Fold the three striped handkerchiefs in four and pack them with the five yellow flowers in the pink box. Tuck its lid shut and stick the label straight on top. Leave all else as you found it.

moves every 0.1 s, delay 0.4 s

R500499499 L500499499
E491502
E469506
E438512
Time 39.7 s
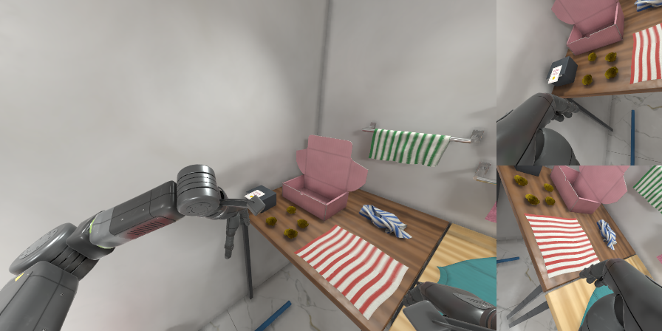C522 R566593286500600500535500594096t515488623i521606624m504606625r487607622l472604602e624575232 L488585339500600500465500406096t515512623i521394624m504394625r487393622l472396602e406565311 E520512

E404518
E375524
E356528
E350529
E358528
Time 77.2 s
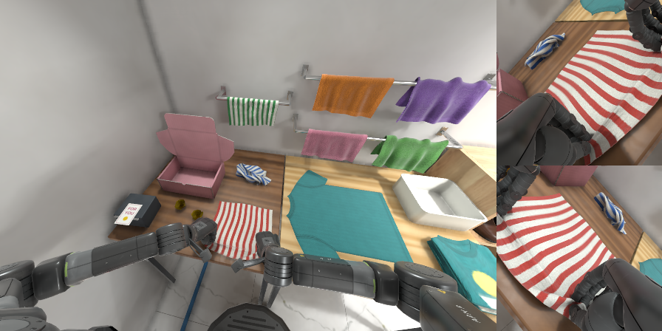C543 R512665311500600500490500599001t516542622i521558624m504559624r488556622l473558609e592611270 L464664322500600500449500414000t515461625i521449626m504451626r487453622l472451609e382598268 E508542

R502505498t500503499m500498500r500498500l500498500
Ri500497499
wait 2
R502501499 L499501499
R503497500 L499497500
R503491502 L499491503500499501500
R503485505 L501485505500499500500
R502482508 L502482507
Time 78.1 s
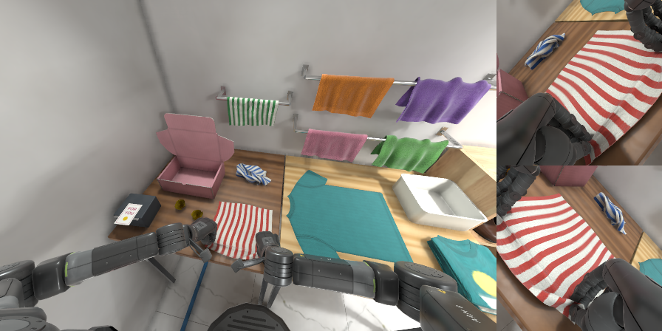C543 R512664311500600500490500599000t516542622i521556624m504556624r488553622l473555609e592611270 L464664322500600500449500414000t515461625i522449626m504452626r487453622l472451609e382598268 E508542

R503481509 L502482509
R503482510 L503482511
R504484510 L503483511
R503487509 L503487509
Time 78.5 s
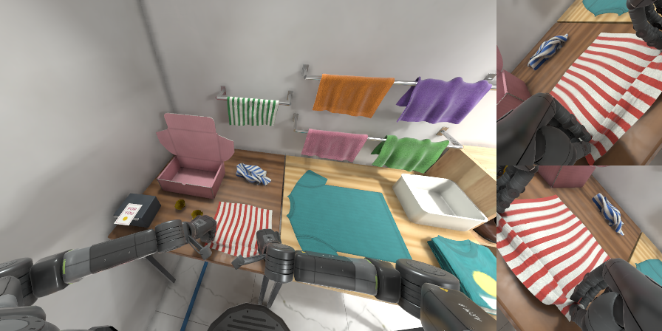C543 R513661312501600499490501600000t516542622i521556624m504556625r488553622l473555609e593610270 L464660323499600499450499413000t515461625i522449626m504452626r487453622l472451609e382597269 E508542

R503491507e502492506 L502491507
R502494504 L501495504
hold
hold
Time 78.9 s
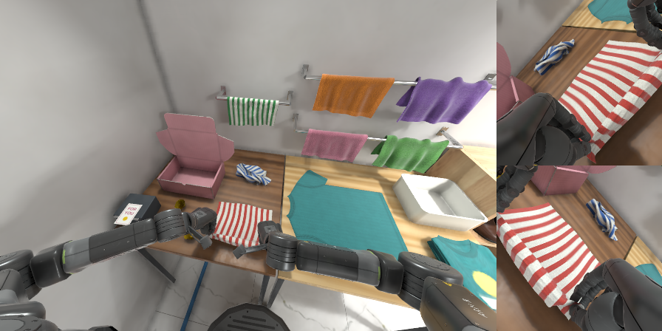C543 R514654315501600499490501599000t516542622i521556624m504556625r488553622l473555609e594607273 L465654327500600499450499413000t515461625i522449626m504452626r487453622l472451609e382595272 E508542

L501499499
hold
R501498502499500500500 L501498502
R502496506498500500500 L502495505498499501500
R503492512496501500500 L503492511496499502500
R505490516494501500500 L504490516495499504500
R505491519492501500500 L504491519494498504500
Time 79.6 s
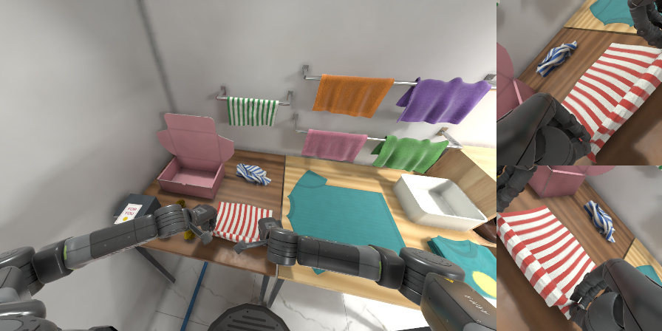C543 R514652317501600499490501599000t516542622i521556624m504556625r488553622l473555609e594605275 L465652329500600499450499413000t515461625i522449626m504452626r487453622l472451609e382595273 E508542

R506494521492501500500 L505494520493498504500
R506497522491501499500 L505498522492497504500
R506501523491502499500 L506501523492497505500
R506505524491502499500 L506505523491497505500
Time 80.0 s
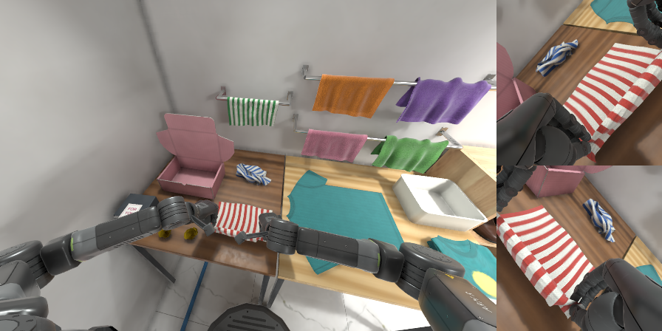C543 R515650321501600494491506599000t516542622i521556624m504556625r488553622l473555609e594603277 L466650332497600495451494413000t515461625i522449626m504452626r487453622l472451609e385595277 E508542

R506509523491502500500 L506508522491498505500
R506511522491502500500 L505510521492497504500
R505512520491502499500 L505512520492497504500
R504513518491502499500e486495511 L504514518492496504500
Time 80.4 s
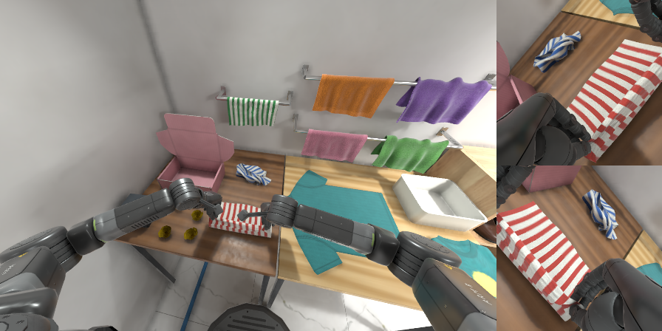C543 R517649329501598482493518598000t516542622i521556624m504556625r488553622l473555609e591599281 L467649340492598484455482413000t515461625i522449626m504452626r487453622l472451609e392597286 E508542

R504514515492501500500 L504514516493497504500
R504515512493501500500 L503514512494497503500
R503511509495501500500 L503511508495497503500
R502507505496501500500 L502507505497498502500
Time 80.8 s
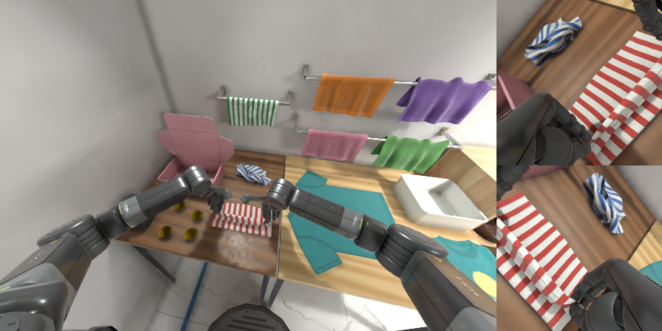C543 R519653337501595469496531595000t516542622i521556624m504556625r488553622l473555609e586598285 L469653348487595472460469414000t515461625i522449626m504452626r487453622l472451609e402599294 E508542

hold
hold
hold
R501500499
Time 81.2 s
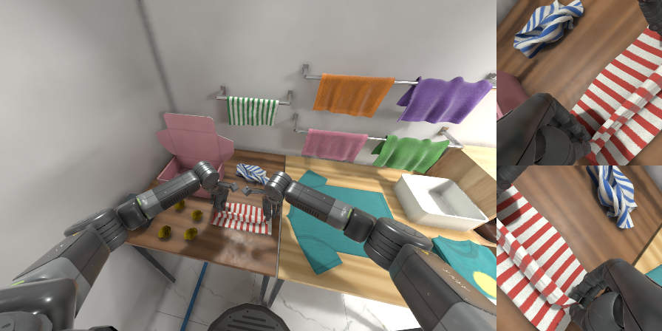C544 R520659342501591459497541591000t516542622i521556624m504556625r488553622l473555609e581597288 L470659353484591462465459416000t515461625i522449626m504452626r487453622l472451609e411600298 E508542

hold
L500500498
hold
hold
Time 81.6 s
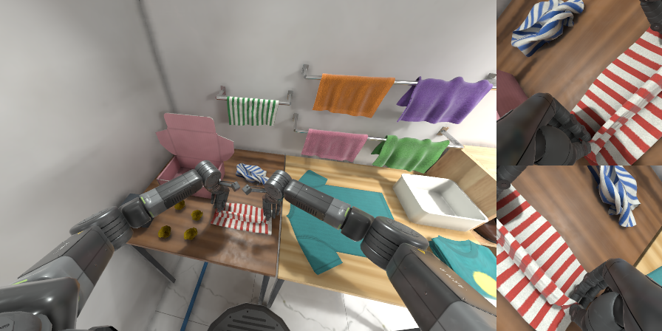C544 R520660343501590457497543590000t516542622i521556624m504556625r488553622l473555609e580597288 L470660354484591461466458416000t515461625i522449626m504452626r487453622l472451609e412600299 E508542

hold
R501498500 L500498500t501487496
R501497500t500498500i500501500m500503500r500504500l499504500 L500497500t500493497i499502499m500498499r500494501l499495501
R501496500t499489502i500508501m500509501r500509500l499510501 L500496500t500506499i500488501m500488499r500486501l499486501
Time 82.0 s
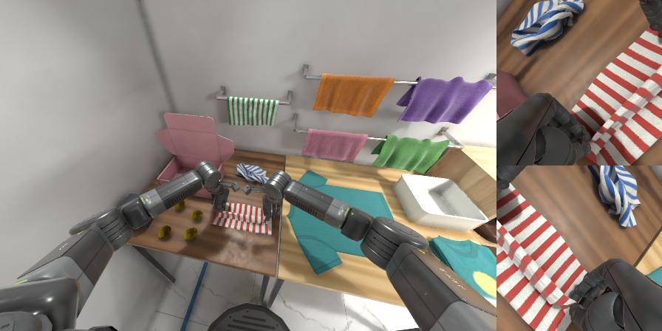C544 R520660343501590457497543590000t516542622i521556624m504556625r488553622l473555609e580597288 L470660354484591461466458416000t515461625i522449626m504452626r487453622l472451609e412600299 E508542

R501497500t499483502i500513501m500513501r500514500l500511500 L501496500t500514499i499482501m500483500r500479500l500480501
R501497500t499484502r500510500l500509500 Lt500517500i499482500m500481500r500482500
R500497500r500509500l501508499 L501497500t500511500i500490499r500490499l501493499
R500497500l500506500 L501497501l501495499
R500497501i500501500 L501497501t500501500
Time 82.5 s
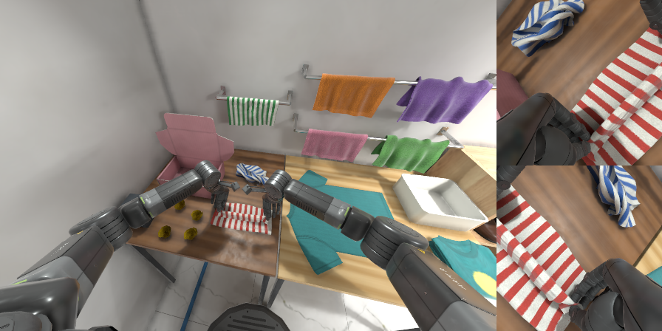C544 R520659343501590457498543590004t516539623i521558625m504560625r488557621l472559610e580597289 L470659354484591461466458416000t515461624i521447626m504449625r487447622l471446610e412600299 E508542

R501497501 L501497500r500499500
R501497500 L501497500
R501497500 L501496500
R501497500 L501496500
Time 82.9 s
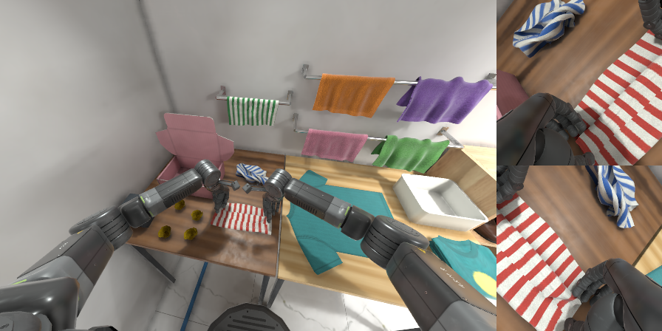C544 R520659343501590457497543590030t515524625i521569625m504570626r488570622l473571609e580596289 L470659354484591461466458416031t515476624i521430626m504430625r487430622l472431609e412600299 E508542

R501496500 L501497500
R501497500 L500497500
hold
hold
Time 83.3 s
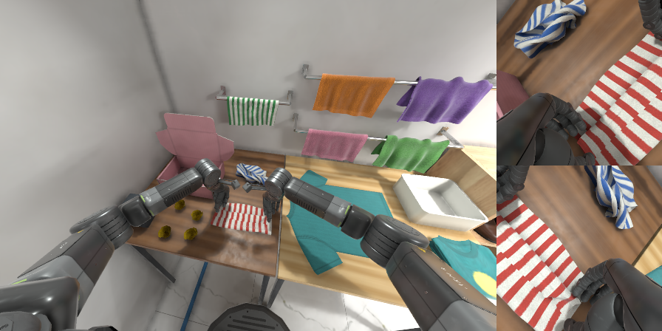C544 R520658344501590457497543590031t515523625i521570625m504570626r488571622l472572610e580596289 L470658355484591461466458416032t515477624i521430626m504430625r487429622l472428609e412599300 E508542

hold
hold
hold
R500499498
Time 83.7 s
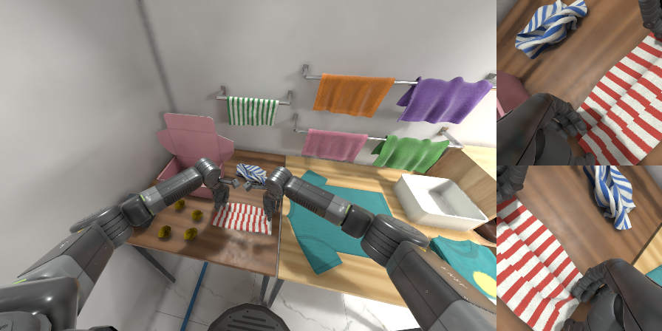C544 R521657344501590457498543590031t515523625i521570625m504570626r488571622l472572610e580596289 L470657355484591461466458416032t515477624i521430626m504430625r487429622l472428609e412599300 E508542

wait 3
R500498496501501500500 L499498496501499500500
R499497493502503499500 L497498492502499499500
R498496489504505499500 L495497487503498499500e485499492
R497496487505506499500 L494498484503497498500e483499489
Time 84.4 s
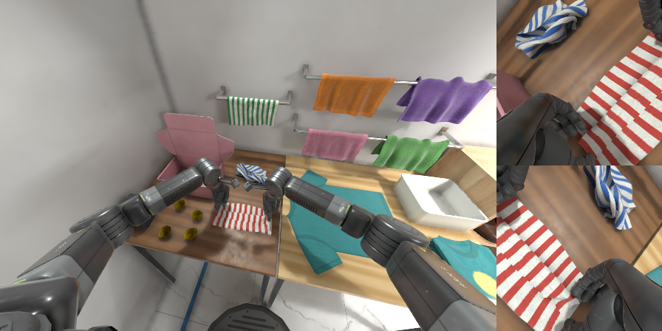C544 R520657344501590457497543590031t515523625i521570625m504570626r488571622l472572610e580596289 L470657355484591461466458416032t515477624i521430626m504430625r487429622l472428609e412599300 E508542

R497497486505507500500 L494498484504496498500
R497499487505507500500 L495499485504496498500
R498503488503505500500 L497503488503497499500
R499507490 L498506490
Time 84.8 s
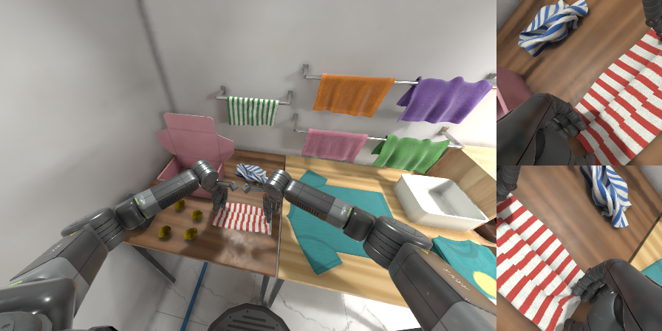C544 R520656342500592461502539592031t515523625i521570625m504570626r488571622l472572610e581596288 L469657352486592463467461414032t515477624i521430626m504430625r487429622l472428609e409599298 E508542

R500508493500501500500 L499509493
R500509495 L500508495
R500505497 L500506497
hold
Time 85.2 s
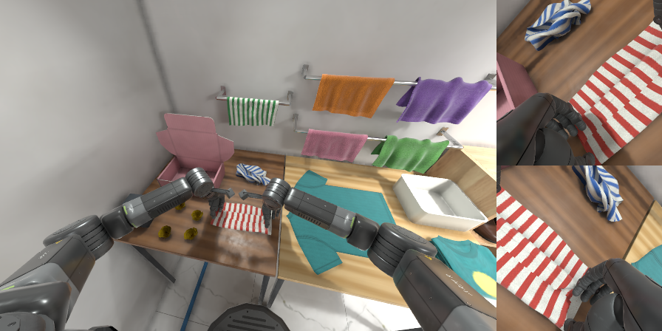C543 R518657337497594466510534594031t515523625i521570625m504570626r488571622l472572610e583599286 L467658347489594467471466411032t515477624i521430626m504430625r487429622l472428609e403600293 E508542

hold
hold
hold
R501500500
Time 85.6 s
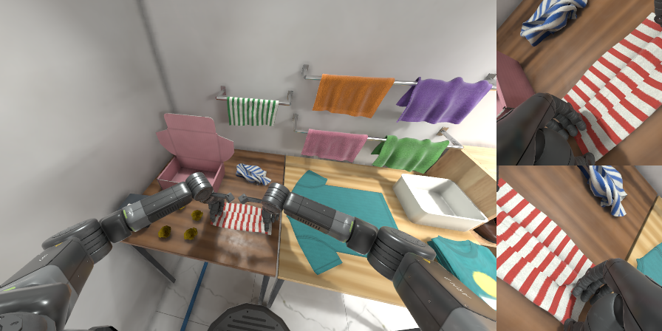C543 R518660336497594466510534593031t515523625i521570625m504570626r488571622l472572610e583601284 L467661346489594467471465411032t515477624i521430626m504430625r487429622l472428609e402601291 E508542

hold
L501499499
R500500499
L501500499
hold
R501500499
